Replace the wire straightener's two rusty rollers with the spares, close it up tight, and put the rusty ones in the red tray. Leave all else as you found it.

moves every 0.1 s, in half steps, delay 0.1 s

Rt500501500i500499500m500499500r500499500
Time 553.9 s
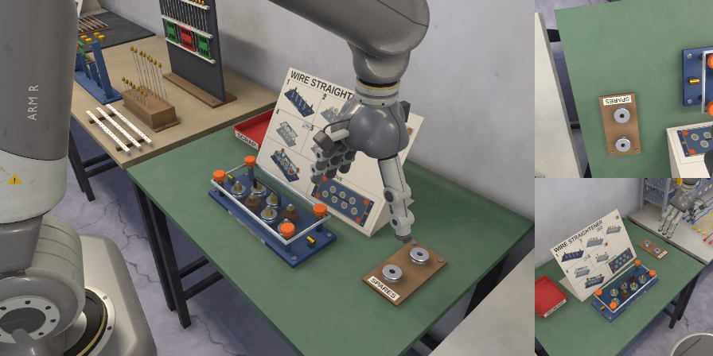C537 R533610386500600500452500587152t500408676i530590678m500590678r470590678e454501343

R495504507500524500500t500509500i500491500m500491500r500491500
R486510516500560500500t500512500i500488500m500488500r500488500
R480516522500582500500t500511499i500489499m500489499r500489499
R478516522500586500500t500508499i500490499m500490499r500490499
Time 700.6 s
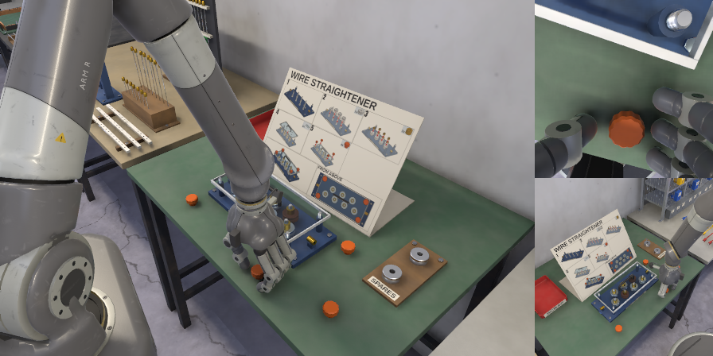C537 R486674404500600499581499442048t500463676i530534678m500535678r470534678e444517388

R500458502502492500500
R501432510500472500500
R502414522498452502500
R507412548498438500500
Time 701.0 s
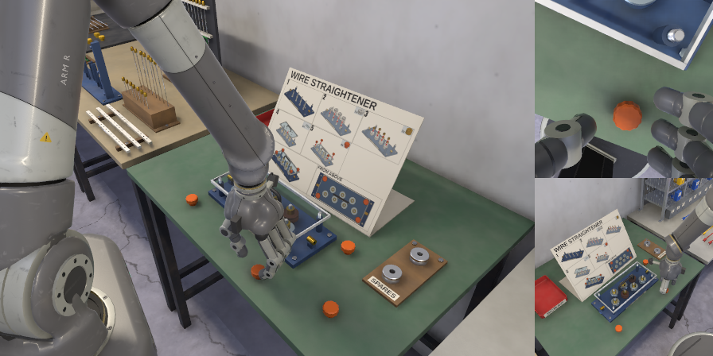C537 R486660407500600501591500460048t500463676i530534678m500535678r470534678e438509379

R509420571498432500500
R512440593498434500500
R515460609498438500500
R516472615500442502500
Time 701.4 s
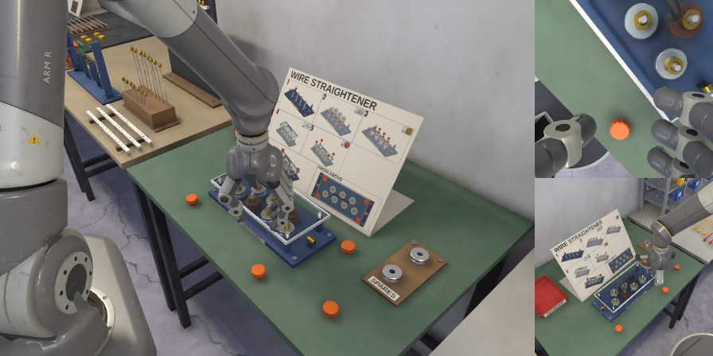C537 R488647426501600500600499508048t500463676i530534678m500535678r470534678e437508377

R514482615500446502500
R513498609500442500500
R512516599502440500500
R506536564502450500500
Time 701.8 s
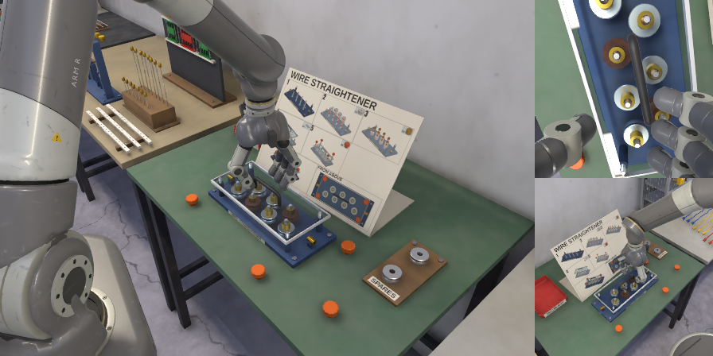C537 R491646450500600499586501550048t500463676i530534678m500535678r470534678e442517389

R503548526502466500500
R501538506502484500500
R500522500e501508510
R500510498e496502504
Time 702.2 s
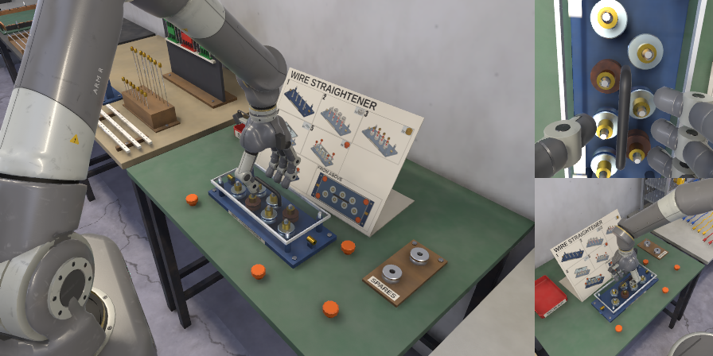C537 R491654453500600499577501563048t500463676i530534678m500535678r470534678e445521394

Re498500500
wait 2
R500500500t500504500i500496500m500496500r500496500
hold
Rt500505500i500496500m500495500r500496500
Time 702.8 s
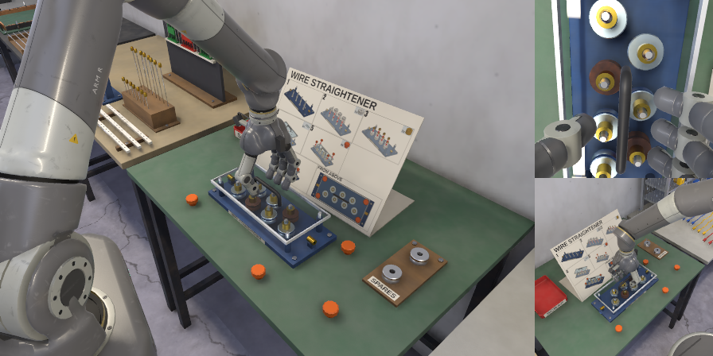C537 R491654453500600500578500563045t500465676i530533678m500533678r470533678e445521394

Rt500504500i500496500m500496500r500496500
Rt500504500i500496500m500496500r500496500
Rt500504500i500496500m500496500r500496500
Rt500504500i500496500m500496500r500496500
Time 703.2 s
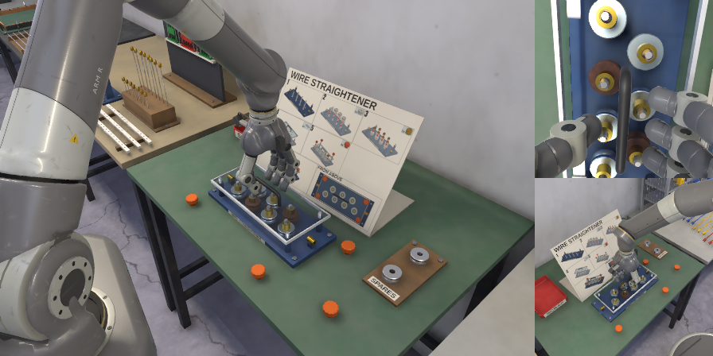C537 R491654453500600500578500563035t500469676i530528678m500528678r470528678e445521394

Rt500504500i500496500m500496500r500496500
Rt500504500i500496500m500496500r500496500
Rt500504500i500496500m500496500r500496500
Rt500504500i500496500m500496500r500496500
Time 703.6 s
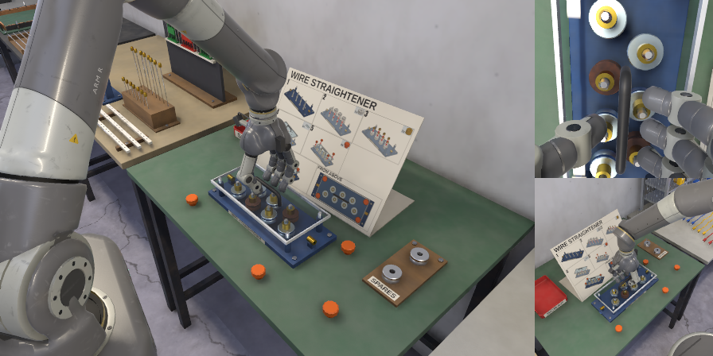C537 R491654453500600500578500563026t500474675i530523678m500524678r470523678e445521394

Rt500504500i500496500m500496500r500496500
Rt500504500i500496500m500496500r500496500
Rt500504500i500496500m500496500r500496500
Rt500504500i500496500m500496500r500496500
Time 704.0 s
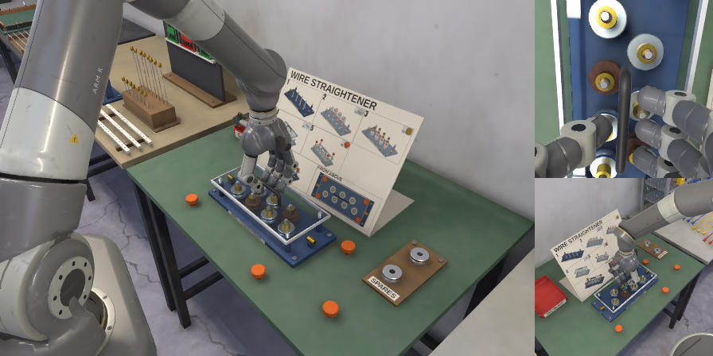C537 R491654453500600500578500563018t500478675i530519678m500519678r470519678e445521394

Rt500504500i500496500m500496500r500496500
Rt500504500i500496500m500496500r500496500
Rt500504500i500496500m500496500r500496500
Rt500504500i500496500m500496500r500496500
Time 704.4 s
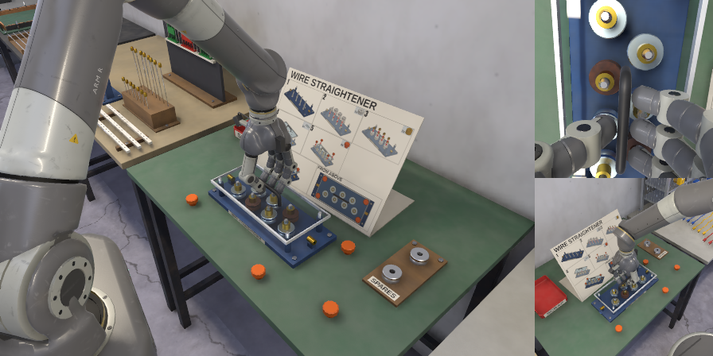C537 R491654453500600500578500563009t500482675i530514678m500515678r470514678e445521394

Rt500499500i500499500m500496500r500496500
Rt500503498i500499499m500499499r500499499
Rt500512495i500494498m500495498r500495498
Rt500521491i500490496m500491496r500491496
Rt500523489i500489495m500489495r500489495
R500496500i500488495m500489495r500488495
R502484500t500521490m500488495
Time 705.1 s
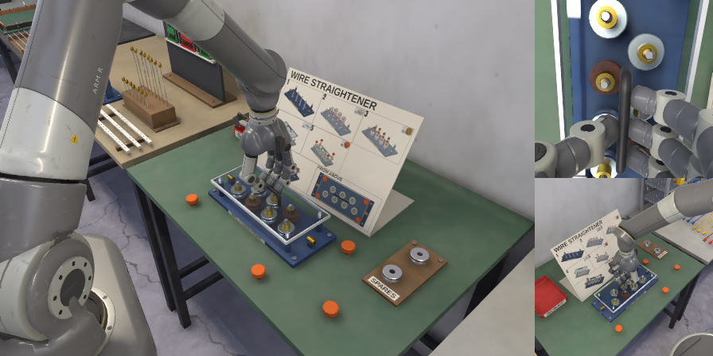C537 R491654453500600500578500563004t500485675i530512677m500512677r470512677e445521394

R500470500500498500500
R498460500500492500500
R495454507500484500500
R473454529500466500500
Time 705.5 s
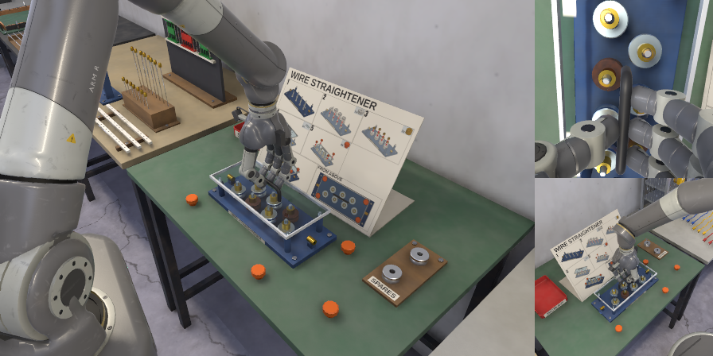C537 R491648453500600500575500566004t500485675i530512677m500512677r470512677e444518390

R449460551500448500500
R427478574500444500500
R418496585500448500500
R416508585500450500500
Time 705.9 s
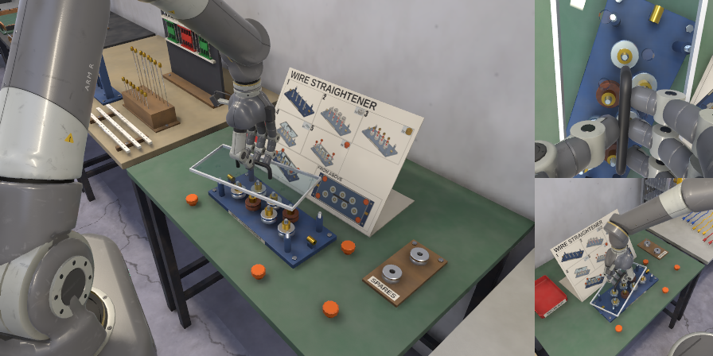C537 R479642466500600500546500589004t500485675i530512677m500512677r470512677e440520393

R414508585500448500500
R414508585500448500500
R416508585502448502500e477544547
R416510585502448502500e477550547
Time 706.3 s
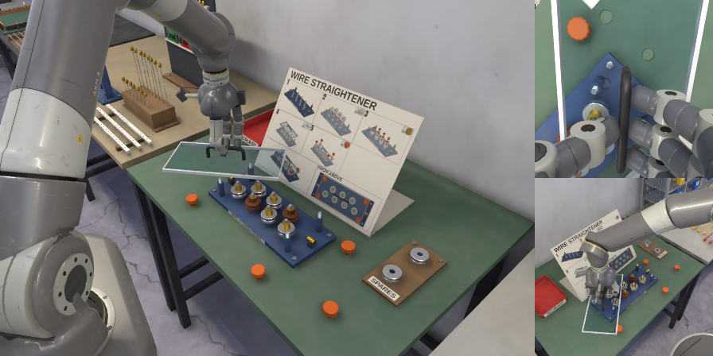C537 R460644485500600499508501600004t500485675i530512678m500512677r470512677e436529403

R416512585502448500500
R420524581502444500500
R427542574502440500500
R447566554500440500500
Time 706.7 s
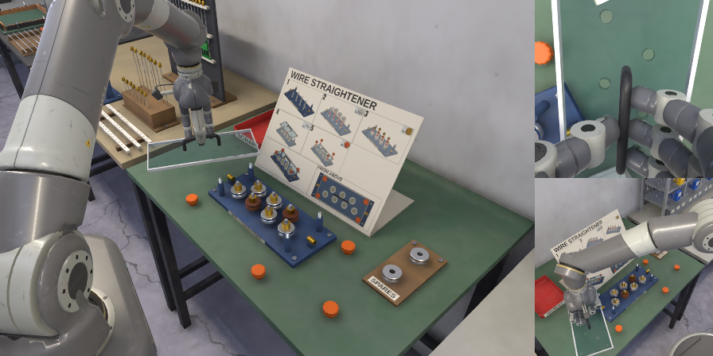C537 R442649503500600499466501594004t500485675i530512678m500512677r470512677e432544414

R469580531502446500500
R487570513502466502500
R498548502502486502500
R502528498
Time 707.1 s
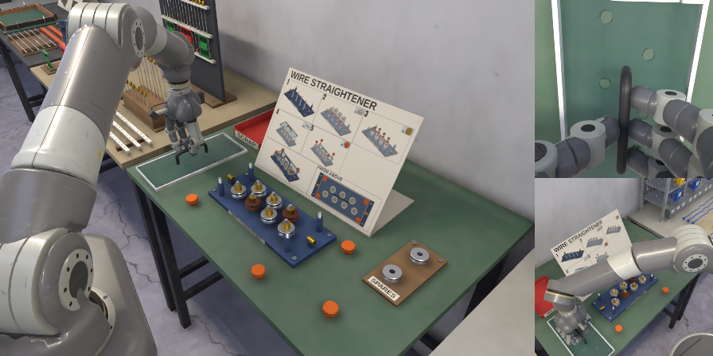C537 R435665510500600499437501578004t500485675i530512677m500512677r470512677e432556420

R502514498
R502504500
R502500500
hold
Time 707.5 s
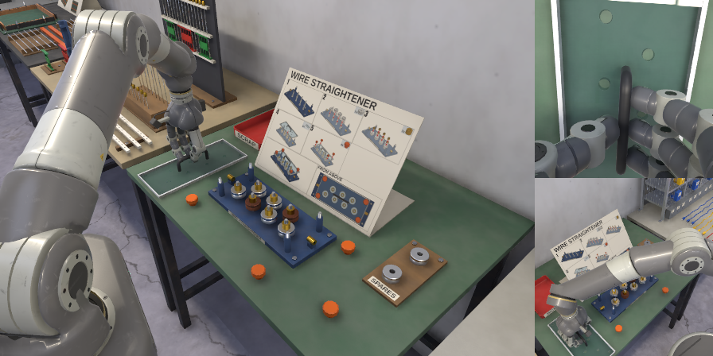C537 R436668510500600500437500578004t500485675i530512677m500512677r470512677e432557420

hold
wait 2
R500500498t500514495i500495499m500493498r500495499
Rt500494505i500518506m500513505r500518506
R500498498t500460510i500565505m500541508r500566505
